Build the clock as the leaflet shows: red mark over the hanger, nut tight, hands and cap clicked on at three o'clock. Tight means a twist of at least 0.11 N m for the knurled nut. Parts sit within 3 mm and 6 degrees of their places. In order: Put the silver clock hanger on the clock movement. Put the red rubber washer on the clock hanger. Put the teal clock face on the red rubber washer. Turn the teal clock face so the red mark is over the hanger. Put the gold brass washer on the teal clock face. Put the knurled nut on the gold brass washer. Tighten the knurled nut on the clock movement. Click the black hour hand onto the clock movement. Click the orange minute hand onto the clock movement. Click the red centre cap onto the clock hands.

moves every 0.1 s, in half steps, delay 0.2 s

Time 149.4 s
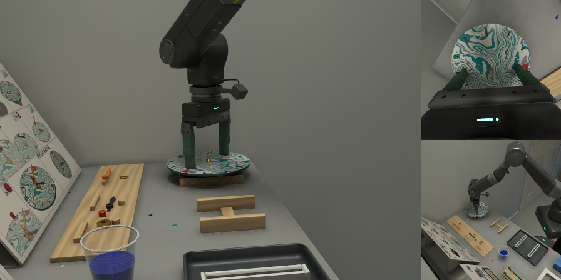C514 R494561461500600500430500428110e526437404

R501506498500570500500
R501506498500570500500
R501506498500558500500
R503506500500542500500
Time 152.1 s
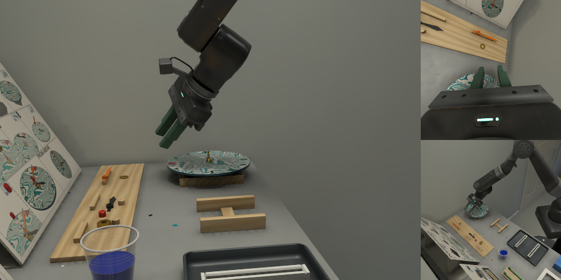C514 R467548459440574530484452586030e532426397

R461496496483562530500
R464496495481560528500
R465496496481558526500
R467496498482556524500
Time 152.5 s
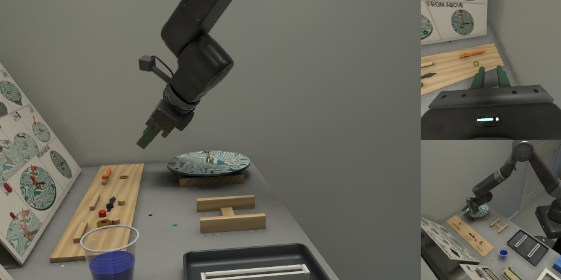C514 R460548459442567547530464588027e528427395

R470500497482554524500
R472504494482552521500
R475510494481548518500
R479516494484540515500
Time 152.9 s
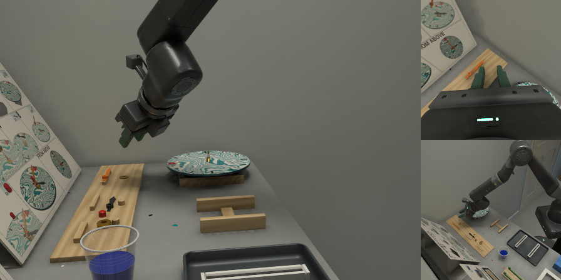C514 R453548458453564560570485570027e523430392

R488530496489526512500
R492538497494514505500
R497534498
R501522498
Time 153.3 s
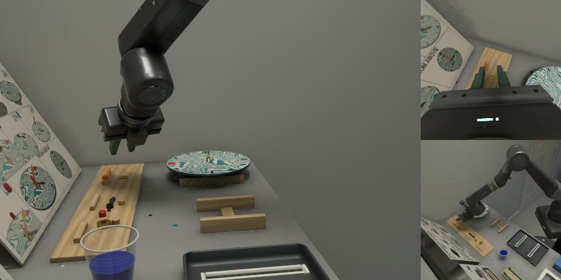C514 R449553457463567564587500550027e517435392

R503510500500500500500
hold
hold
hold
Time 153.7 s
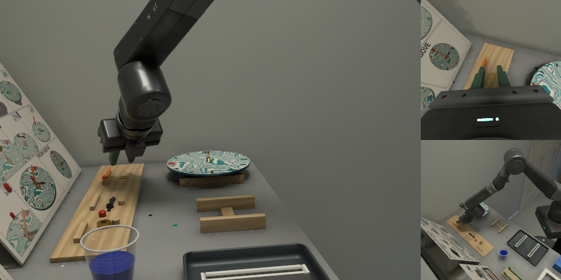C514 R448558457464568564587500549027e514439393

hold
hold
hold
R503498500
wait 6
R501502498
R501506498
R500508500
R500510500
